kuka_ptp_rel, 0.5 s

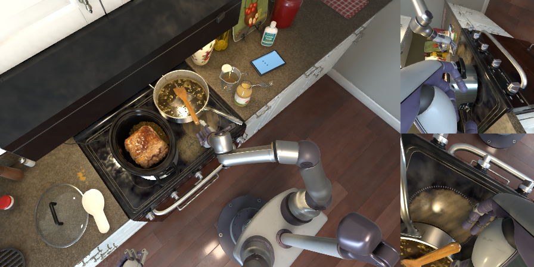R joints -37 36 92 -51 50 -103, 616 -47 130, 91 -18 -37, -35 12 -93, 56, tips 17 15 136, 26 87 138, 6 88 138, -15 88 134. L joints 42 14 56 38 95 -141, 411 535 206, 64 4 -76, -6 100 0, 25, tips 17 -19 117, 26 -84 117, 6 -37 98, -11 -31 88. Camera 303 252 1173, 27 -24 -93, -69 -73 -1

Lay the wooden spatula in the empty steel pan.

R: PTP_REL {A1 -7.72, A2 -9.60, A3 5.33, A4 3.94, A5 7.49, A6 1.11}
R: GRIP(55.4)
L: GRIP(24.9)
